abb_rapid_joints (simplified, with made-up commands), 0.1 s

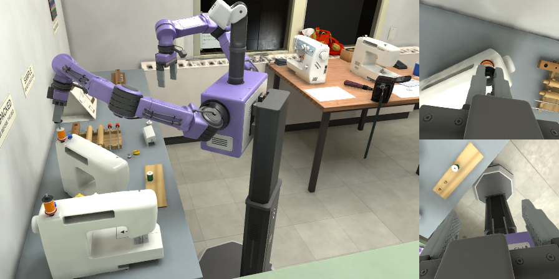R joints 141 20 79 99 102 111 -141, 359 1 445, 0 0 -100, 0 -100 0, 94. L joints 124 42 61 68 66 103 -150, 641 370 371, 24 21 -95, 66 -75 1, 14. Torso joints 826. Base. Camera -374 1258 973, 34 -80 -49, -92 -40 2
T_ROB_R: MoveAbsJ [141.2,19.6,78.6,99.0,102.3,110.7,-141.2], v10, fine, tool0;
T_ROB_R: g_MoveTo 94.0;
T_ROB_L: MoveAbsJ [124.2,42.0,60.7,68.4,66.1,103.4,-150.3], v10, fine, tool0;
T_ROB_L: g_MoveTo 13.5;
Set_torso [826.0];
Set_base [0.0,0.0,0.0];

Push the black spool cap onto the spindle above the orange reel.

T_ROB_L: MoveAbsJ [123.9,42.2,60.7,68.9,66.0,102.9,-149.8], v20, fine, tool0;
T_ROB_L: g_MoveTo 7.6;
Set_base [-0.2,0.0,0.0];
